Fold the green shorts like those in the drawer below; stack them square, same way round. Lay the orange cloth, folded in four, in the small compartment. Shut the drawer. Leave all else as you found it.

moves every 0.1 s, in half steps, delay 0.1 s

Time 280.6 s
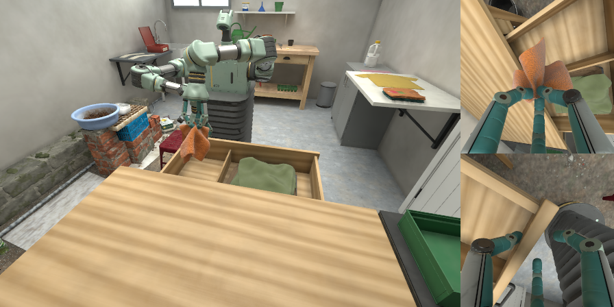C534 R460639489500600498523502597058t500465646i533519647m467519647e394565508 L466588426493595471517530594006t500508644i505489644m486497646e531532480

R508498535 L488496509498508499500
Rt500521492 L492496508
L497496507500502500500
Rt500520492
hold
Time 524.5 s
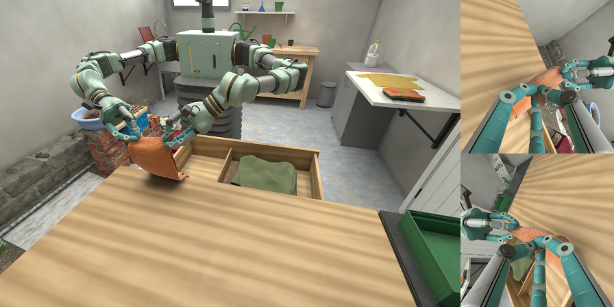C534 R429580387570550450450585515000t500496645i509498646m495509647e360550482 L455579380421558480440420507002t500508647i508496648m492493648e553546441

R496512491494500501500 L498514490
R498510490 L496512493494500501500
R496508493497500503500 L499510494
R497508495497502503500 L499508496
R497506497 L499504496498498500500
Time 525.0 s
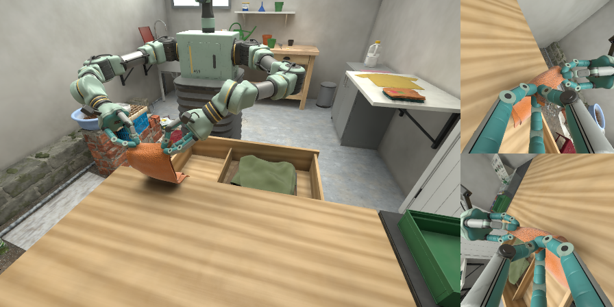C534 R428582384570549448449585513000t500496645i509498646m495509647e362552481 L455583378420557478441420509002t500508647i508496648m492493648e552549441

R500506498 L500502498
R500502500498500500500 L500502498498500500500
R500500502 L500500500498500500500
L500498502
hold
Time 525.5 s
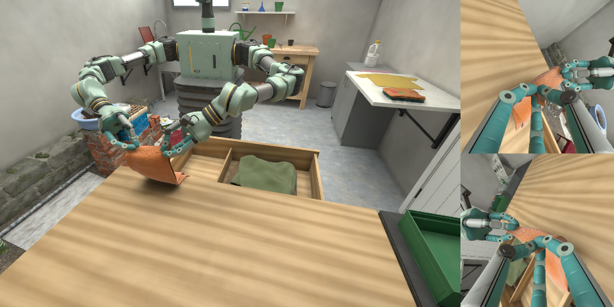C534 R428584383569549447449585512000t500496645i509498646m495509647e362553481 L454583377420556477441420510002t500508647i508496648m492493648e551550441

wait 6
R498498502 L500496502498500500500
R498498500498500500500 L500498500
R497500497496500501500 L499500496496500501500
R497502495 L497502495496500499500
R496504491494500501500 L496504491494500499500
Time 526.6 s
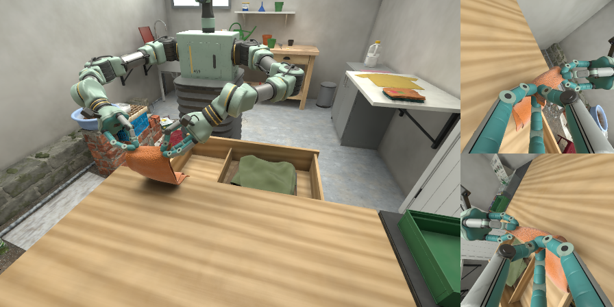C534 R428584382569549447449585511000t500496645i509498646m495509647e363554481 L454584376420556477441420511002t500508647i508496648m492493648e550550441

R495506489492500502500 L495506489492500500500
R493508485492500502500 L494510485492500502500
R492510483490500502500 L493512485490500502500
R492512481490500502500 L492512483490500502500
R492514483490500502500 L492514481490500502500
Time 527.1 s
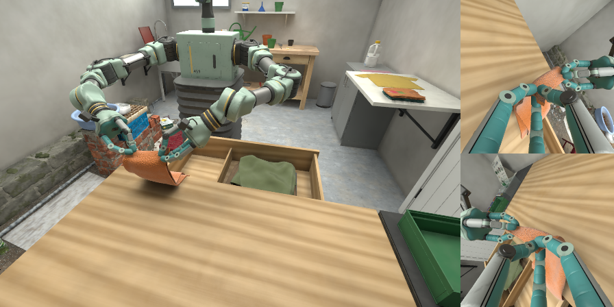C534 R426586379569547444448585507000t500496645i509498646m495509647e365557480 L453586373420554474442420515002t500508647i508496648m492493648e548553440

R492514481490500502500 L494514481490500502500
R492514483490500502500 L492516483490500502500
R492514483490500502500 L494516483488500503500
R494514485490502502500 L494516485490500502500
R495514487490502502500 L495512487490500502500
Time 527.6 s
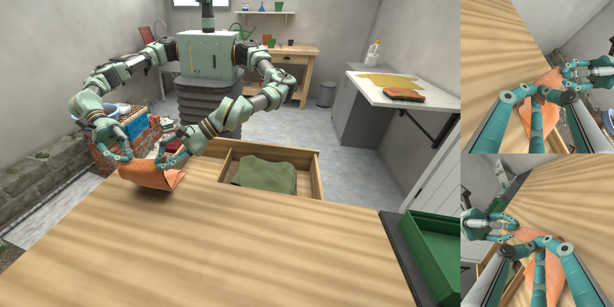C534 R424590374568544442447585501000t500496645i509498646m496509647e369561478 L451590368419550470443421521002t500508647i508496648m492494648e544558440

R493514489492502502500 L495512489492500502500
R494512493492500502500 L496510491
R497508495 L496508493494498501500
R497504497496500501500 L497504497
L500502500
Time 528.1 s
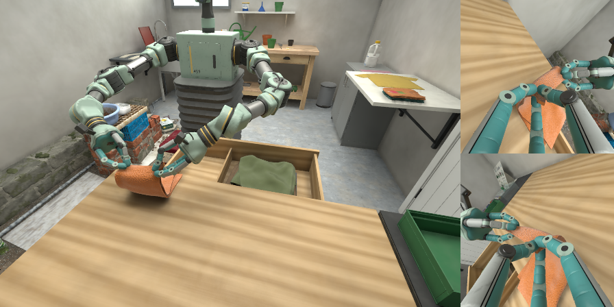C534 R423593371568541439446584497000t500496645i509498646m496509647e372564477 L450593365418548468444421525002t500508647i508496648m492494648e541561440

R498498502498500500500 L500498502498500500500
hold
hold
R501498504
hold
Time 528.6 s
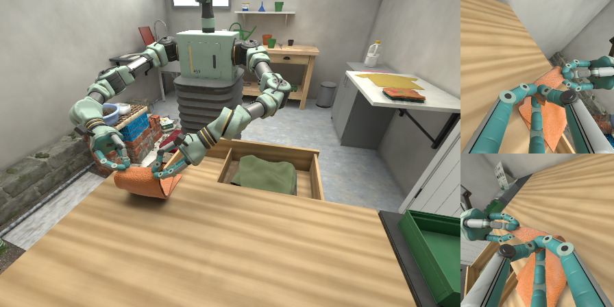C534 R423594371568541439446584496000t500496645i509498646m496509647e372564477 L450593364418547467444421525002t500508647i508496648m492494648e541561440

hold
L501498506
R499498506 L499500506
R498502509502500500500 L498504509502500500500
R497506513 L498506511504500499500
R497510515504500499500 L497510515506500499500
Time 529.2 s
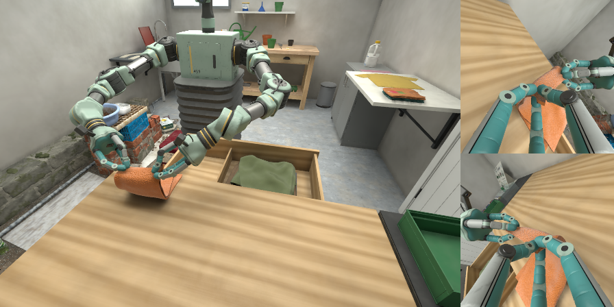C534 R423594371568541439446584496000t500496645i509498646m496509647e372565477 L449594365418548467444421525002t500508647i508496648m492494648e541562440

R496512517506500499500 L496512519506500499500
R497514521508500498500 L497516521507500496500
R497516523508500498500 L497516523507500496500
R498516529510500500500 L496514528510500498500
R497514531510500498500 L497514531512500497500
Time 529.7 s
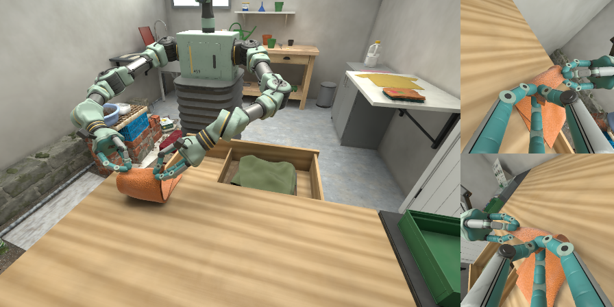C534 R422598374568543441447585501000t500496645i509498646m496509647e369566479 L449598368419551470442421521002t500508647i508496648m492494648e542562441

R498512535512500497500 L498514537512500497500
R499512539512500497500 L499512539512500497500
R501512541514500497500 L499512541512500497500
R500514543514500497500 L499512541514500497500
R501516541512500497500 L501514539512500497500
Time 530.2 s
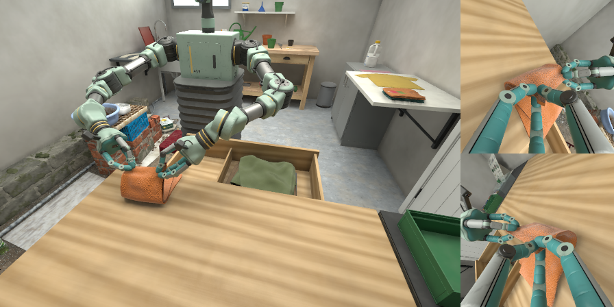C534 R422602382569547445449585508000t500496645i509498646m496509647e364566483 L448602376420555475441420513002t500508647i508496648m492493648e545561441

R499518539510500498500e482500512 L501516539510500498500
R500518537 L500518537508500498500e507504503
R500516535506500499500 L500518535e507504503
R501516531506500499500 L501516533506502499500e505504503
R500516529506500499500 L501516531e502504502
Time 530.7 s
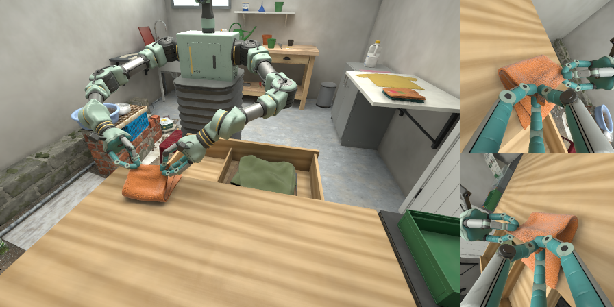C534 R422606389570549448450586514000t500496645i509498646m496509647e359566487 L448606383421558478440421508002t500508647i508496648m492493648e548561442

R502516526 L502516526506500499500e500508502
R501512524504500499500 L501512522e500508502
R501510520 L502510518504500499500e498508500
R500508516504500499500 L502508516
R501504512 L501506512502500500500
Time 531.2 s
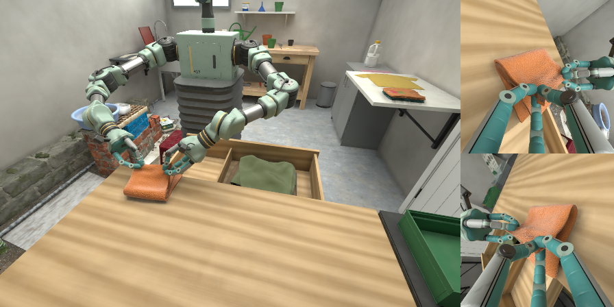C534 R422610394570550449451585517000t500496645i509498646m496509647e357567490 L448610388421559480439421506002t500508647i508496648m493493648e549562442

R502502508 L500502510
hold
R501498504
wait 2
R501498504 L501498504
R501500506 L501500506
R500502508 L502502510
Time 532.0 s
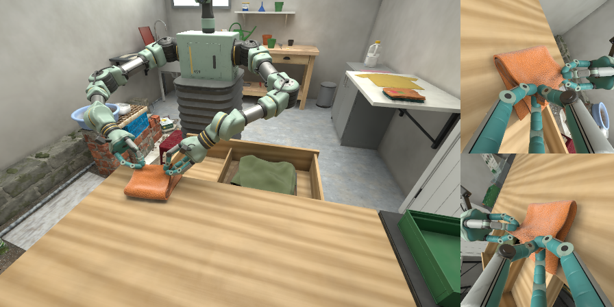C534 R422611395570550450451585517000t500496645i509498646m496509647e357568490 L448611389422559481439421505002t500508647i508496648m493493648e550562443

R500504510498500502500 L501506512498500500500
R501508514 L502508516
R502510516497500503500 L502510518496500501500
R502514518 L503512520
R502514518496498501500 L503512520496500501500
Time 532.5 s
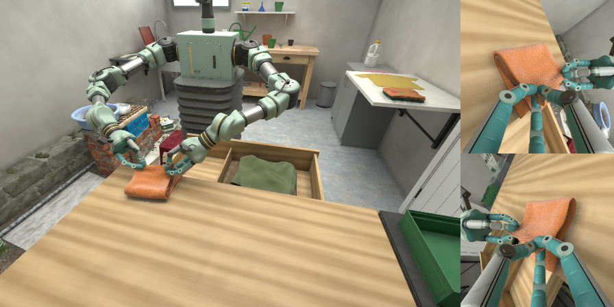C534 R422613397570551449450585516000t500496645i509498646m496509647e355569492 L449613391421558480439421506002t500508647i508496648m493493648e552563443

R502514516 L503514520496500501500
R502510516496500501500 L502512518
R501510514 L502512518
R501508514 L502510516498500500500
R500506510498500500500 L501506514
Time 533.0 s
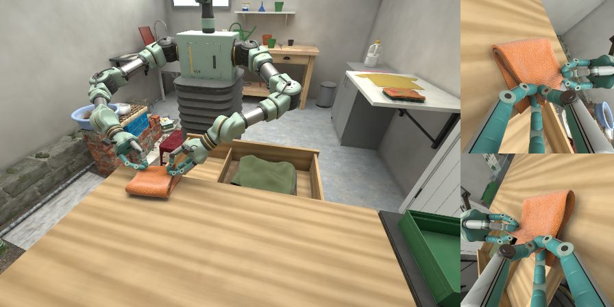C534 R422616400570550448450585514000t500496645i509498646m496509647e354571494 L449616394421558479440421508002t500508647i508496648m493493648e553564444

R500502508 L500502510498500500500
hold
L501498504
hold
hold
hold
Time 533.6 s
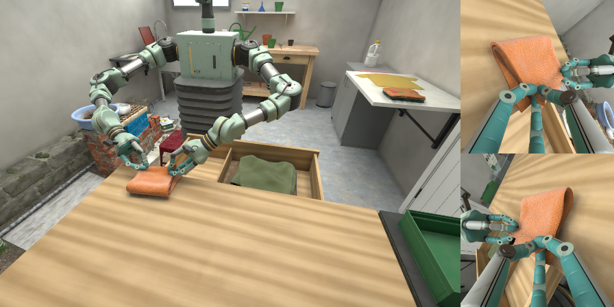C534 R422617401570550448449585514000t500496645i509498646m496509647e354572495 L449617395421557478440420509002t500508647i508496648m492493648e554565445

Rt500525481i464484467m532475466 Lt500469478i464520465m536523465
Rt500513491i477491483m520482482 L501494504t500481488i476513481m523516481
R501494504t500494499i499503497m498494496 Lt500501497i498501495m502503495
R501492504t500493501i502505500m495497499 L501492504t500502500i501499499m498501499
R501490504t500485502i510511501m487501500 L501492504t500511500i508494499m490497499
R500490502t500483502i511513501m486503500 L501490504t500514500i511492500m488496499
Ri510516500m487503499 Lt500513499i511491499m489496498
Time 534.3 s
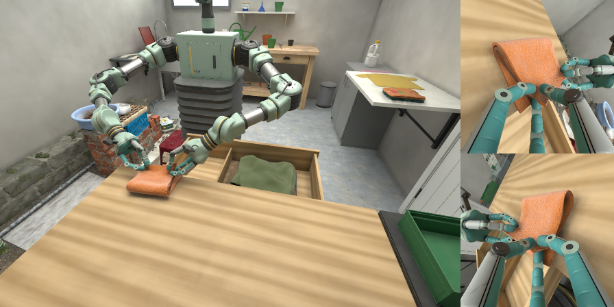C534 R422616401570550448449585514020t500481647i516506646m485508646e353571495 L449616395421557478440420509019t500518647i515492646m485491646e554564444

Rt500497500i503507500m495502500 Lt500504500i505497501m495498500
Rt500502500i499501501m501501501 Lt500499500i500500501m500500501
Rt500504500m503500501 Lt500497500
Rt500502500
Ri499499500 Lm502500500
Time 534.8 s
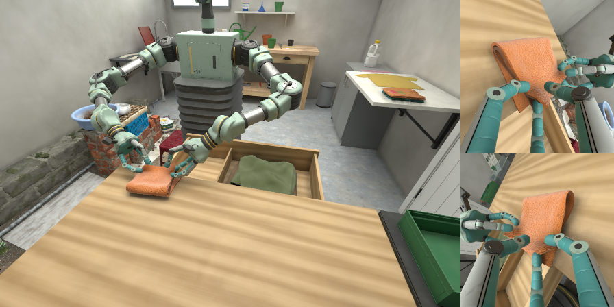C534 R422616401570550448449585514027t500479647i519511647m481510647e353571495 L449616395421557478440420509026t500521646i518489647m481490647e554564444

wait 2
R501496504 L501496504
R499496506 L503496505
R494496512 L508496508
R491496516 L515496511
R488496521 L520496514
R487494524 L522494515
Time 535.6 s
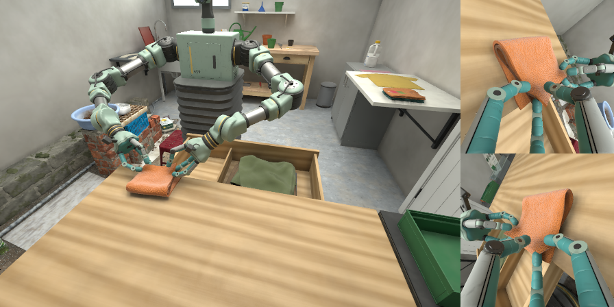C534 R421616403570550448449585514027t500479647i519511647m482510647e352571496 L451616396421557478440420509026t500521646i518489647m482489647e556564445

R483494526 L524494517
R482492527 L528494516
R480492527 L530492516
R479488525 L530490514
R479486525 L529484512
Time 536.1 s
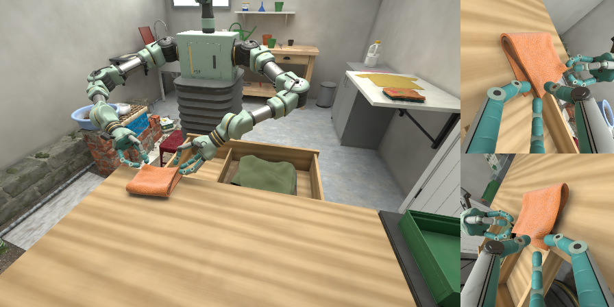C534 R417615408569550448449585514027t500479647i519511647m482510647e347569501 L457615399421557478440420509026t500521646i518489647m482489647e562563448

R479482523 L529480512
R480480519 L527478510
R481478517 L525480509
R485478514 L520480506
R486480511 L517482504
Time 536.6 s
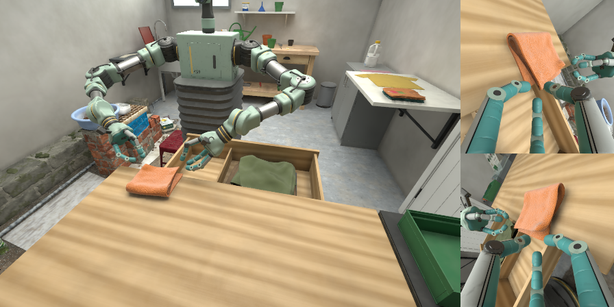C534 R412611411570550448449585514027t500479647i519511647m482510647e344567506 L463611401421557478440421509026t500521646i518489647m482489647e568561450

R492486508 L511484504
R495490505 L509490504
R499494504
L503496503
hold
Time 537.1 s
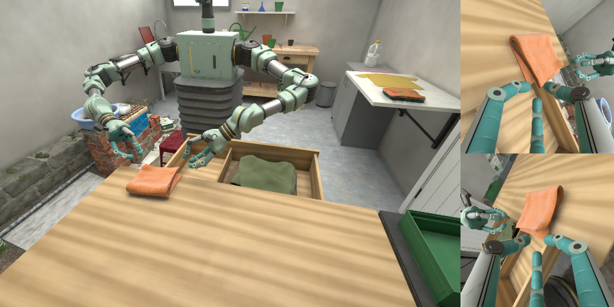C534 R411610412570550448449585514027t500479647i519511647m482510647e343566507 L464610401421557478440420509026t500521646i518489647m482489647e569560451

hold
R500496502
L498496502
Re501504496 Le497506497
Re501508496 Le497510497
Re499512494 Le500514498
Re499514494 L501494504e502516498
R500494502e497516495 Le502518498
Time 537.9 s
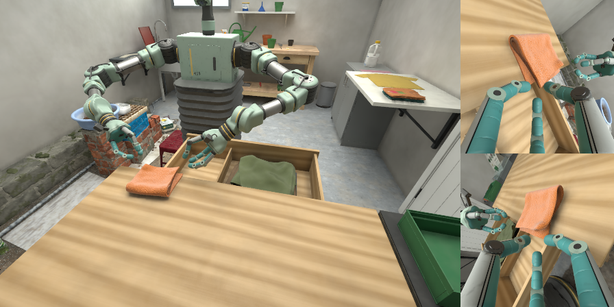C534 R411610412570550448449585514027t500479647i519511647m482510647e342567507 L464610401421557478440420509026t500521646i518489647m482489647e570561450

Re497520495 Le502520498
Re497520495 Le501522496
Re497522495 Le499524496
Re497524495 Le499526496
Re497526497 Le499528496
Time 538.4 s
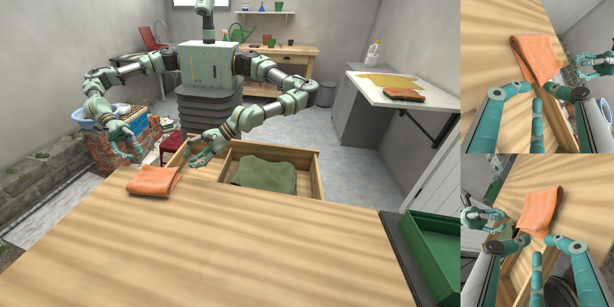C534 R411610412570550448449585514027t500479647i519511647m482510647e341571507 L464610401421557478440421509026t500521646i518489647m482489647e571565450

Re499526494 Le499528496
Re499526494 Le500528498
Re499526494 Le497528497
Re501526494 Le497528497
Re501526496 Le497528497
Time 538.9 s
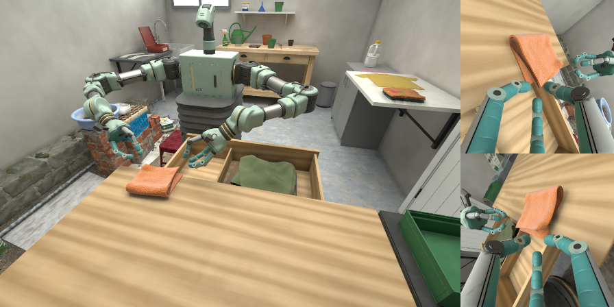C534 R411609412570550448449585514027t500479647i519511647m482510647e340576507 L464609401421557478440421509026t500521646i518489647m482489647e571571450

Re501524496 L500498502e497524497
Re501524496 Le497524497
Re503522493 Le495522497
R500498502e503520493 Le497522497
Re503516495 Le496514499
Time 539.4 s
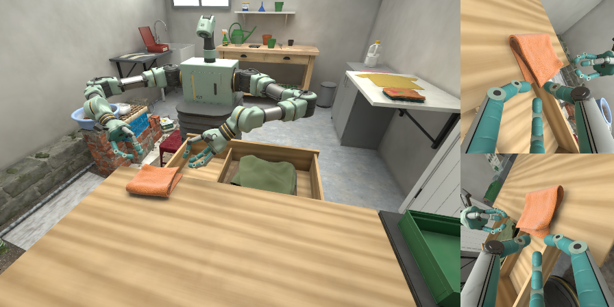C534 R411609412570550448449585514027t500479647i519511647m482510647e339581507 L464609401421557478440421509026t500521646i518489647m482489647e572576450

hold
Re503508495 L500498502e495508497
hold
hold
hold
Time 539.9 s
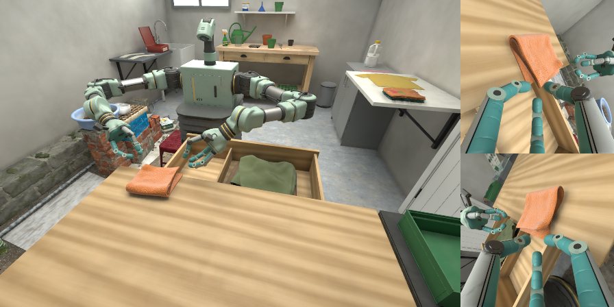C534 R411609412570550448449585514027t500479647i519511647m482510647e339582507 L464610401421557478440421509026t500521646i518489647m482489647e571577450

R501500504t500499500 Lt500501500i501500500m499500500
R496498509t500493500i506503500m494504500 L496496501500496498500t500509500i508495500m492495500
R489494515 L490492500497492495500t500518500i515491500m484491500
R478488521 L484486500496486491500t500523500i520488500m480488500
R471484527 L479484499495482487500
R466482532 L475480498494478483500
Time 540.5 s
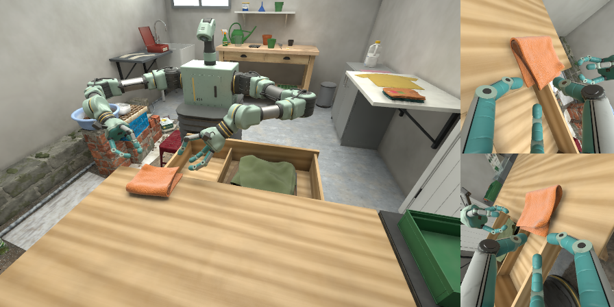C534 R408608415570550448449585514040t500472647i524514647m476514647e337582510 L462608400425560472436423506068t500543647i536479647m464479647e569573449

R463482535 L472480496494476481500
R465482535 L470482497494476481500
R467482536 L472484494494474481500
R473484533 L474486494494474481500
R477484532 L474488494494474483500
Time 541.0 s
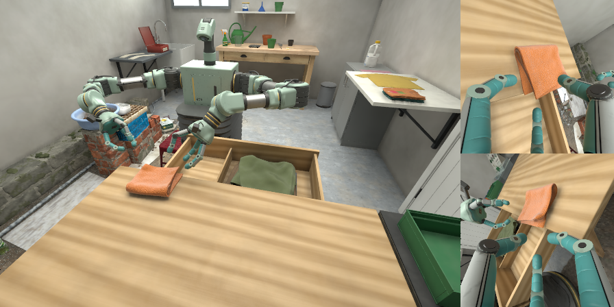C534 R400605422570550448449585514040t500472647i524514647m476514647e333581518 L457605398441568457426433496075t500546646i540477647m461477647e559563445

R482486529499498504500 L474490494495474487500
R488486527497498507500 L474494494498472492500
R492488527496496511500 L474498494502472500500
R494488526495496513500 L476498493505470505500
R493488524493494516500 L476500493508470508500e455496490
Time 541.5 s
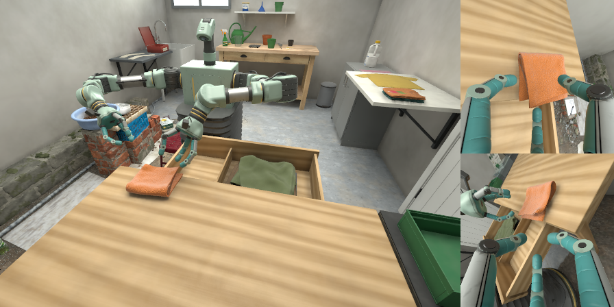C534 R397603428568552448445583511040t500472647i524514647m476514647e331579524 L451604396454571446425437481076t500546646i540477647m461477647e547557442

R495488524494494518500 L478500493509470510500e455496492
R496488526494494518500 L478500493509470510500
R495488524494494518500 L478500493509472510500
R498488525496494517500 L476500493508472508500
R499488523496494517500 L475502491508472508500
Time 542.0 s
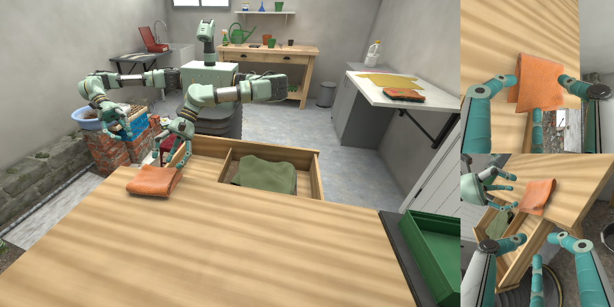C534 R395601433563558449434575505040t500472647i524514647m476514647e330576527 L446605394461571441436434461076t500546646i540477647m461477647e538557441

R499488523494494518500 L475504491508470508500
R499490521494496518500 L477506491509470510500
R499490521494496518500 L478506493509470510500
R499490521494494518500 L478508493509470510500
R501490520494494518500e499484506 L478508493509470510500
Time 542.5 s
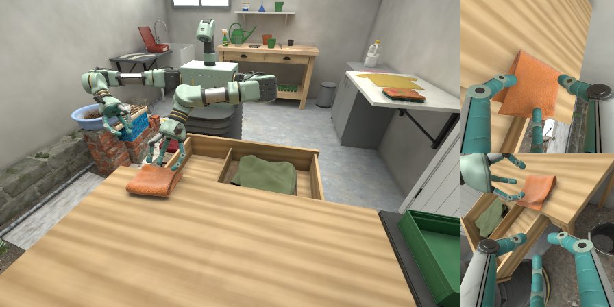C534 R394599437557564448425566499040t500472647i524514647m476514647e330573530 L440607392470573439451433444076t500546646i540477647m461477647e528557439

R500492518494494518500e501480504 L477510491508470508500
R502492518494494518500e501480504 L477510491508472508500
R502494518494494518500e500490502 L477512491508472508500
R502494516496494517500e500494500 L480514492509472510500
R503494514495496515500e500494500 L482514492506474509500
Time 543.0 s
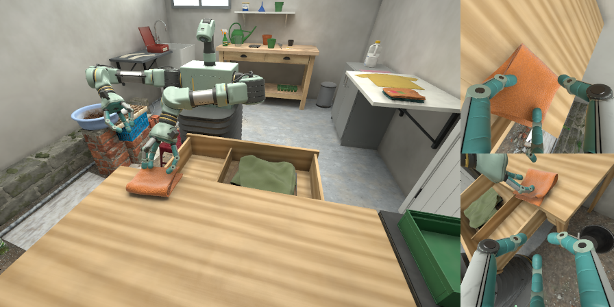C534 R394599441550569448417555493040t500472647i524514647m476514647e330570532 L435610389479575438469434431076t500546646i540477647m461477647e517559439

R503496512497496513500 L485512495506478507500
R504496509496498509500 L489510496503484505500
L495504497503490503500
R503496503498500502500
hold
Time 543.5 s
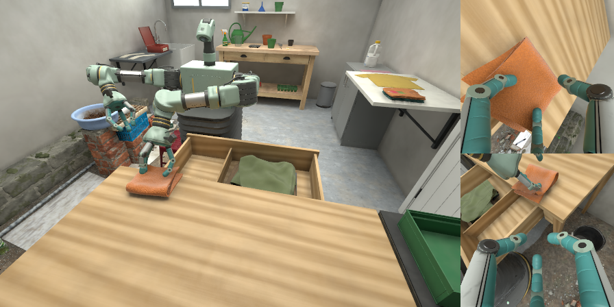C534 R394598442547571447414550491040t500472647i524514647m476514647e330569532 L433612388483577438480436426076t500546646i540477647m461477647e512561439

hold
hold
hold
R504498501
L504498501
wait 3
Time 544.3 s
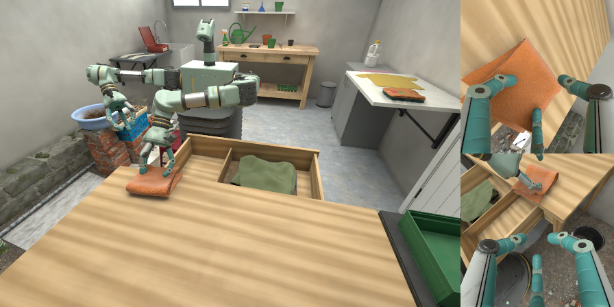C534 R394598442547571447414550490040t500472647i524514647m476514647e330569532 L433612388483577438480436426076t500546646i540477647m461477647e512561439

hold
L502500502
L502506502
L502510502
L502510502
L502510502
L502510502
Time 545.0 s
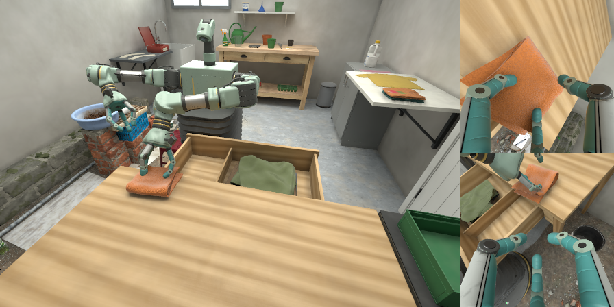C534 R394598442547571447414550490040t500472647i524514647m476514647e330569532 L433614388483577438480436426076t500546646i540477647m461477647e512562439

L502512502
L502512502
L502512502
L502512502m499499500
L502496502i500499500
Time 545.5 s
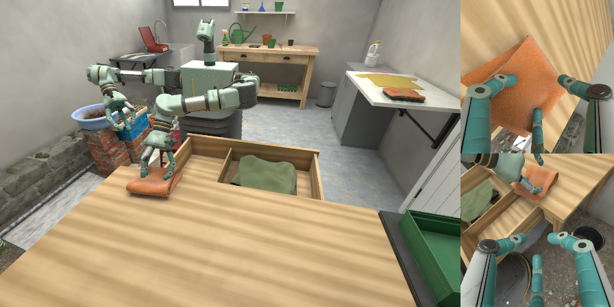C534 R394598442547571447414550490040t500472647i524514647m476514647e330569532 L433616388483577438480436426075t500546646i540478647m460478646e512564439

Li500498500
Lm499497500
Li501497500
L502498502m500497500
hold
Lm499497501
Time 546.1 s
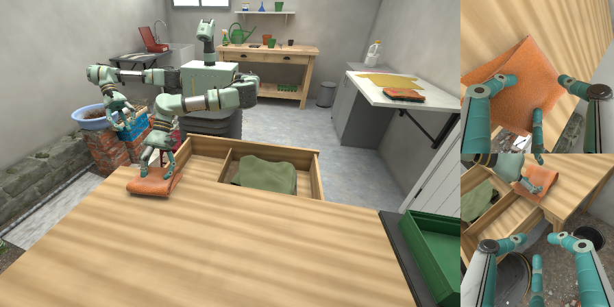C534 R394598442547571447414550490040t500472647i524514647m476514647e330569532 L433615388483577438480436426076t500546646i540477646m460477647e512563439

L504500501
L504502501
L505502503
L507502505500502500500
L510500506
L514500509500504500500i501497501
L517502511500506500500
L519502512500506500500m500497500
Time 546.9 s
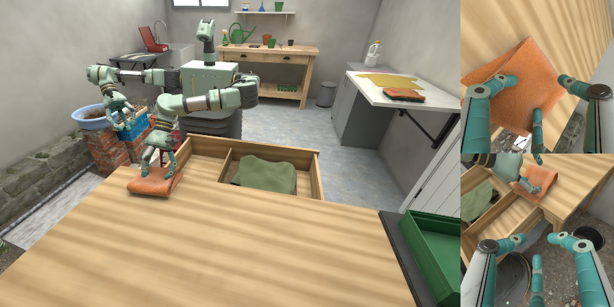C534 R394598442547571447414550490040t500472647i524514647m476514647e330569532 L434615389482576438479435427075t500546646i539477646m460477647e515563438

L521502512500506498500
L522502514500508498500i503497500
L524502513500508498500
L524502513500508500500
L522500514500508500500
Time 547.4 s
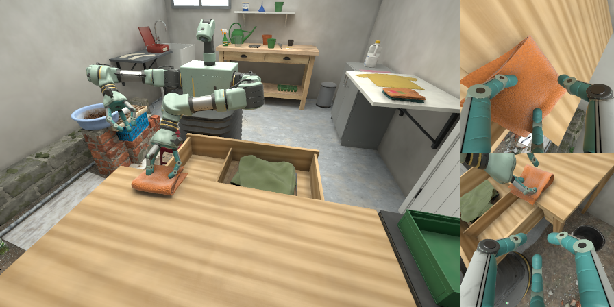C534 R394598442547571447414550490040t500472647i524514647m476514647e330569532 L438616391479576439474435428075t500546646i539477647m460477647e520563438

L521502512i503497500
L517502511500506500500m501497499
L514502509i504497500
L512502506
L509502504502502500500
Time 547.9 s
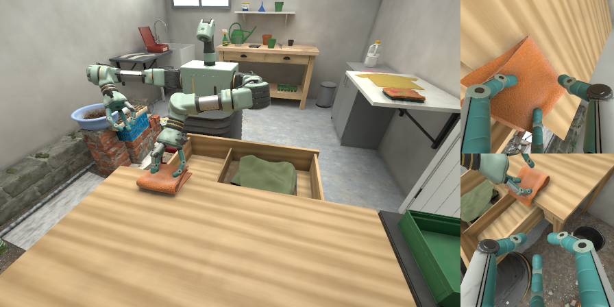C534 R394598442547571447414550490040t500472647i524514647m476514647e330569532 L441616393476576440472435430075t500546646i540477646m461477646e525563438

Li503496501m500497501
Lm499497501
hold
hold
L503494503i502497500
L505488503
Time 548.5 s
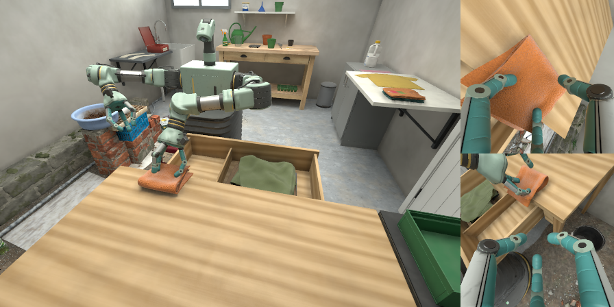C534 R394598442547571447414550490040t500472647i524514647m476514647e330569532 L441615393475576440471435429076t500546646i540477647m461477646e525563438

L505480505
L506476507
L505476513498500500500
L506480517496498501500t500505500i504497500m495498500
L507488523t500506500i504499500m495499500
